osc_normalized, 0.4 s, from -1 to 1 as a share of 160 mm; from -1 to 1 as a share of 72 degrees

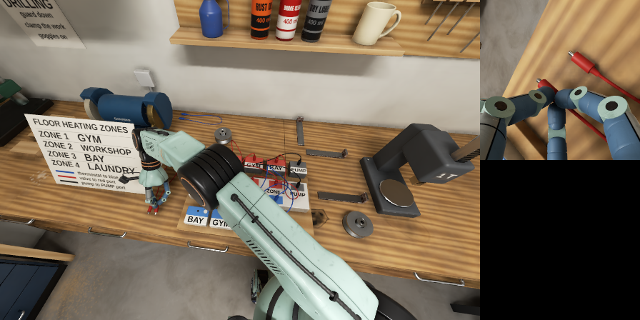R 244 565 47, -53 -1 -85, 85 2 -53, 3, tips 0 -15 148, 7 -1 143, -7 0 143. Base. Camera 41 219 675, 57 7 -82, 13 -99 0

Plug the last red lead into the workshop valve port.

[0.000, 0.000, 0.000, 0.000, 0.000, 0.000, 0.98, 0.000, 0.030, -0.029, 0.000, 0.000, 0.000, 0.000, 0.000, 0.000, 0.000, 0.000, 0.000]
